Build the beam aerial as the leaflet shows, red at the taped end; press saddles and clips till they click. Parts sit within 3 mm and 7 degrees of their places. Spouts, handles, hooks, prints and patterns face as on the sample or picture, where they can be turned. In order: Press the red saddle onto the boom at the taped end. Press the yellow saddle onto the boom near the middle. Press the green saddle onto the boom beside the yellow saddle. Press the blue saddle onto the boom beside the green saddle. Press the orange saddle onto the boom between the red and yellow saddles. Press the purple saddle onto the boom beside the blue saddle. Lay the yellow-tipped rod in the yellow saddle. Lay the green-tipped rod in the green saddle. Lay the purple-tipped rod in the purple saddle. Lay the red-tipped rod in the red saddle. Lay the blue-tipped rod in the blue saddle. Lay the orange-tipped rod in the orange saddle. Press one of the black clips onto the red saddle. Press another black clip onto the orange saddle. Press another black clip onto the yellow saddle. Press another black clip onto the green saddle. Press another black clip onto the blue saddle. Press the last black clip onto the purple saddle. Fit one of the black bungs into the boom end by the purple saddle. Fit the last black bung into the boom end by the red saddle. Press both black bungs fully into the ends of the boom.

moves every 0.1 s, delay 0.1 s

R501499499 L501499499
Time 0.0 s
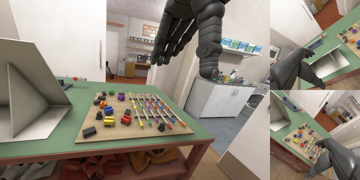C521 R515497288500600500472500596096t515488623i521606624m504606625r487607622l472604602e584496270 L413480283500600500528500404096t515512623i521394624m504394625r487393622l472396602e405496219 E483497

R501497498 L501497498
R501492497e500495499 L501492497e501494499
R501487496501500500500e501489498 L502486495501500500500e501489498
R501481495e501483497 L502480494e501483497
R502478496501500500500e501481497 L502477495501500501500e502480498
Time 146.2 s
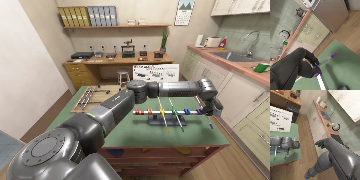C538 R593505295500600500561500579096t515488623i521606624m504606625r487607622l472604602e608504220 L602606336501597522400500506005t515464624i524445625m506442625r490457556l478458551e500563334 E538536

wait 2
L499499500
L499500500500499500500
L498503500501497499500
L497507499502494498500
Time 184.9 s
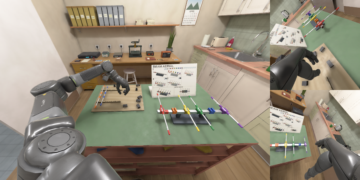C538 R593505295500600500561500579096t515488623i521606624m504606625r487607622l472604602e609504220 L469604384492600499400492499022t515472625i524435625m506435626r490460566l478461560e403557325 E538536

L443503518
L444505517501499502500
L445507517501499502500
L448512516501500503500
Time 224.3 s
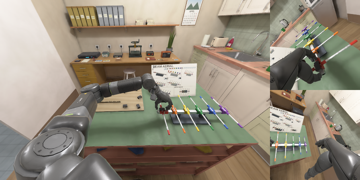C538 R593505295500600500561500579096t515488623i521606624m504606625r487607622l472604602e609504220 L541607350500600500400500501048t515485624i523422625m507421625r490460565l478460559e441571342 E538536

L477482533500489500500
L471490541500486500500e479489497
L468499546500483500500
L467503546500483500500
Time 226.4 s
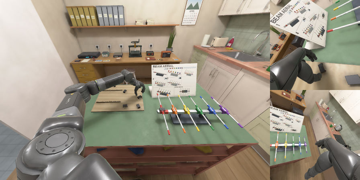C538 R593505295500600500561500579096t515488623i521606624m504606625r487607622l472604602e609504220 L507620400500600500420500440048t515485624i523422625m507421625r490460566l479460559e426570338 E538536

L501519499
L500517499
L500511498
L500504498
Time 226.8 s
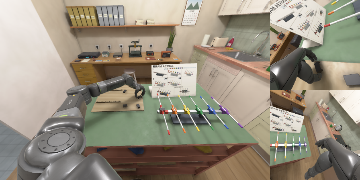C538 R593505295500600500561500579096t515488623i521606624m504606625r487607622l472604602e609504220 L507628399500600500419500441048t515485624i523422625m507421625r490460566l479460559e427572337 E538536

Lt500497500i501502500m500502500
Lt500495500i501504500m500504500
L500499499i500504500
Lt500496500i500504500m500504500
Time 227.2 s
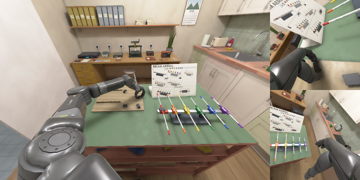C538 R593505295500600500561500579096t515488623i521606624m504606625r487607622l472604602e609504220 L507628399500600500419500441042t515482624i524425625m507424625r490460566l479460559e427572337 E538536

Lt500496500i500504500m500504500
Lt500496500i500504500m500504500
Lt500496500i500504500m500504500
Lt500501500i500504500m500504500
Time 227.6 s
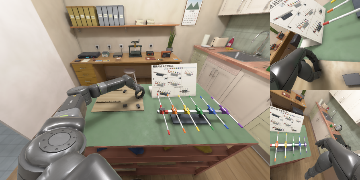C538 R593505295500600500561500579096t515488623i521606624m504606625r487607622l472604602e609504220 L507628399500600500419500441033t515478624i524430625m507429625r490460566l479460559e427573337 E538536

Lt500499500i500499500m500499500
Lt501492499i499502500m500501500r500500499
Lt502484497i499504499m499504499r500500497l500500497
Lt502482495i499508498m499508497
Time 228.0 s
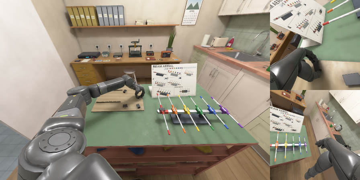C538 R593505295500600500561500579096t515488623i521606624m504606625r487607622l472604602e609504220 L507628399500600500419500441031t515475624i524429625m506429625r490460564l479460557e427573337 E538536

L501495499t501485496i499509498r500500497
L501488499t501484496i499510498m500509497r500500497l500500498
L501476498500501500500l501499498
L502465497r500500497l501499498
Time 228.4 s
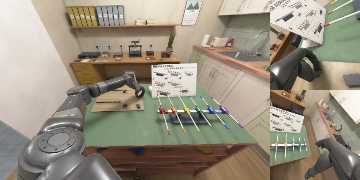C538 R593505295500600500561500579096t515488623i521606624m504606625r487607622l472604602e609504220 L507624399500600500419500441030t515475624i523430625m506430624r490460561l479460555e426571337 E538536

L506456493500504500500m500508498l500499498
L513451487500508500500r500499497l500500498
L521453479500512500500
L529461471500513500500l500499498
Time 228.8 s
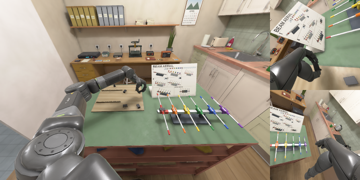C538 R593505295500600500561500579096t515488623i521606624m504606625r487607622l472604602e609504220 L512607395500600500414500449030t515475624i523430625m507430625r491459558l479459553e428567339 E538536

L536472465500513500500t500483496r499499498e515492507
L539483462500513500500
L541491460500513500500
L542495459499513500500t502483496r500498499
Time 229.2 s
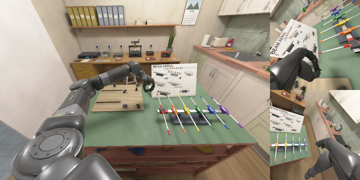C538 R593505295500600500561500579096t515488623i521606624m504606625r487607622l472604602e609504220 L526599382500600500406500465030t514475624i523431625m507430625r490458556l478458551e434565342 E538536

L542497459499512500500
L542497459500513500500
L542498459500513500500
L542498459500513500500e534501504
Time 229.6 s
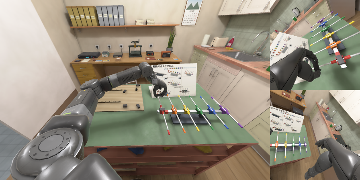C538 R593505295500600500561500579096t515488623i521606624m504606625r487607622l472604602e609504220 L543598366500600500402500482030t514476624i523431625m507430625r490457556l478458551e446567344 E538536

L540501461500512500500
L537503463500511500500
L530506470500509500500
L523508477500507500500
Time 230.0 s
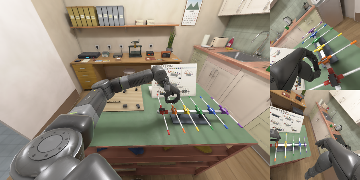C538 R593505295500600500561500579096t515488623i521606624m504606625r487607622l472604602e608504220 L559601351499600500400499499030t514475624i523431625m507430625r490457556l478458551e459569345 E538536

L514509485500504499500
L507509492
L502506496
L500503498
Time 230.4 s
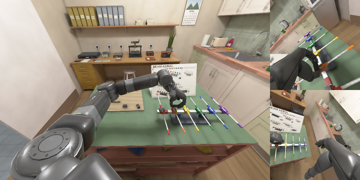C538 R593505295500600500561500579096t515488623i521606624m504606625r487607622l472604602e608504220 L562604348500600500400500501030t514475624i523431625m507430625r490457556l478458551e462571344 E538536

L500501499
hold
hold
hold
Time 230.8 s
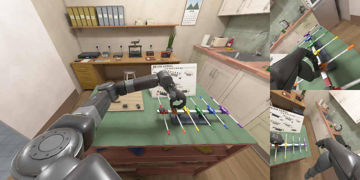C538 R593505295500600500561500579096t515488623i521606624m504606625r487607622l472604602e608504220 L562604348500600500400500501030t514475624i523431625m507430625r490457556l478458551e462571344 E538536

hold
hold
hold
L498499500
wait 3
L500505499
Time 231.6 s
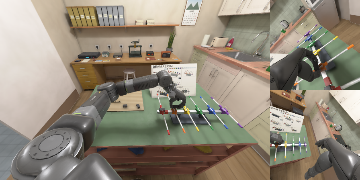C538 R593505295500600500561500579096t515488623i521606624m504606625r487607622l472604602e609504220 L562605348500600500400500501030t514476624i523431625m507430625r490457556l478458551e462571344 E538536

L500512499
L500514498
L500511499501500500500
L500507499
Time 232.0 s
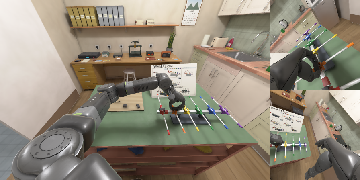C538 R593505295500600500561500579096t515488623i521606624m504606625r487607622l472604602e609504220 L562609348500600500400500501030t515476624i523431625m507430625r490457556l478458551e462573344 E538536

L500504499
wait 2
L499501499t503472491i499514496m499513496r500501501
L499503499t505459482i498521493m499519492
L499505499m499520492
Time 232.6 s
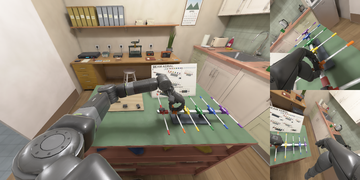C538 R593505295500600500561500579096t515488623i521606624m504606625r487607622l472604602e609504220 L562610348500600501400500501029t515475624i524431625m506431625r490458556l478458551e461574343 E538536

L500508499t505458482i497522493m499520492r500499500
L500509499
L500510499t505458481
L499510499
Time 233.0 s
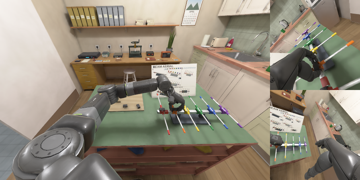C537 R593505295500600500561500579096t515488623i521606624m504606625r487607622l472604602e609504221 L563611349501600501400501501029t515475624i524432625m506431625r490457556l478458551e462575344 E538536

hold
hold
L499504500t502477493i499511497m500510496
L499499499t500501500i500501500m500501500
L500498499i500499500m500499500
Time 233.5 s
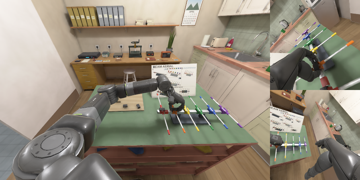C537 R593505295500600500561500579096t515488623i521606624m504606625r487607622l472604602e609504221 L562611349500600501400500501030t515476624i524431625m507431625r490457556l478458551e462574344 E538536

Lt500501500i500499500m500499500
Lt500501500i500498500m500498500
Lt500501500i500497500m500497500
Lt500508499i500492500m500492500r500502503l500502502
